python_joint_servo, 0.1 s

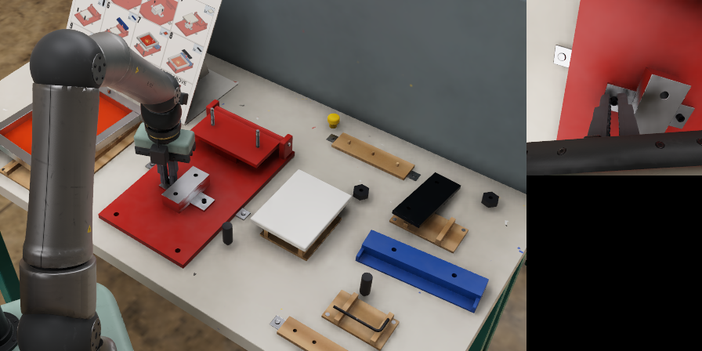R joints -62 31 -8 109 7 41 -5, 319 399 35, -1 0 -100, 80 -59 -1, 8. Torso joints 498. Base. Camera 77 -659 1121, 28 65 -71, 92 -39 0
arm.servo_j([-1.074, 0.539, -0.146, 1.898, 0.123, 0.723, -0.080])
arm.gripper.move(0.008)
torso.move(0.498)
base.move(0.000, 0.000, 0.000)

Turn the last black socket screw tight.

arm.servo_j([-1.202, 0.555, -0.301, 1.899, 0.240, 0.729, 0.333])
arm.gripper.move(0.000)
